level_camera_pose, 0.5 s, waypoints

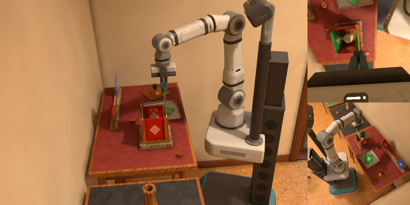R 2 709 1322, 0 100 0, 100 0 4, 3. Base. Camera 997, -3 51 86, 100 6 0
R501677581500600500600500504003 B500500500

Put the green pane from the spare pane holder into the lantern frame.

R501681581499600500600501502000 B499500500
